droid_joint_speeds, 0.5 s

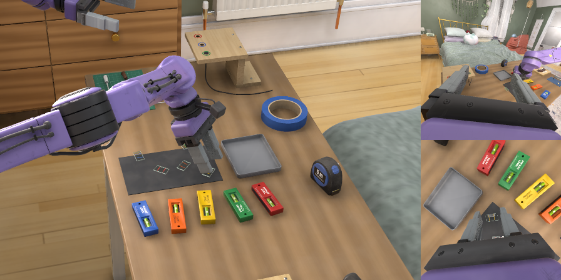R joints 106 0 56 65 68 87 79, 627 -38 38, 34 -29 -90, -65 -76 0, 42. L joints 78 107 99 137 -44 -2 132, 497 282 241, 85 -52 -10, -53 -85 -5, 94. Torso joints 637. Camera 282 -1146 1038, 23 74 -63, 96 -27 4

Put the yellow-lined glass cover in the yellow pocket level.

[-0.07, -0.01, -0.01, -0.05, -0.02, -0.05, 0.00, 0.56, 0.00, 0.00, 0.00, 0.00, 0.00, 0.00, 0.00, 0.00, 0.000]
